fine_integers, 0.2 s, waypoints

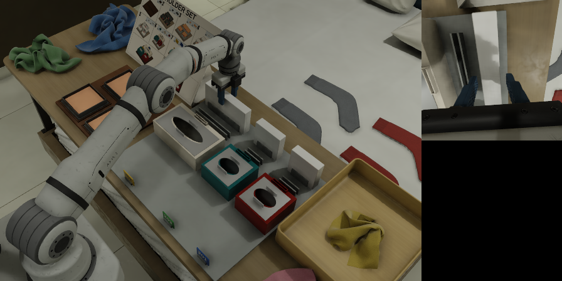R 781 192 107, 0 0 -100, 100 2 0, 48. Camera 32 -579 1145, 43 49 -76, 76 -66 0
78113,19176,10705,22015,22383,-24,4843

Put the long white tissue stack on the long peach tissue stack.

78106,19184,10741,22018,22382,-24,1843
